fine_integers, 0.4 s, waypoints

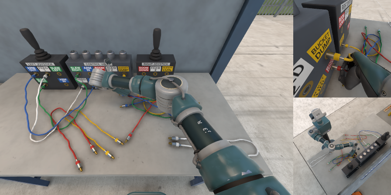R 647 131 35, 54 15 -83, 0 -98 -18, 0, tips 17 40 106, 18 58 108, 7 45 63, -10 43 56, -22 42 51. Base. Head 0 47. Camera 132 0 516, 68 0 -73, 0 -100 0
64715,13086,3487,-28510,738,-8340,0,1693,4023,10582,1836,5766,10782,657,4538,6298,-1046,4300,5625,-2192,4190,5108,0,0,0,2,8210

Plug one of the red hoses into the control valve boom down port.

64365,13121,4412,-28527,694,-8340,1179,1749,2646,10794,1735,6697,10777,658,4321,7311,-1041,4044,6567,-2108,3938,5864,-18,-6,0,-5,8208
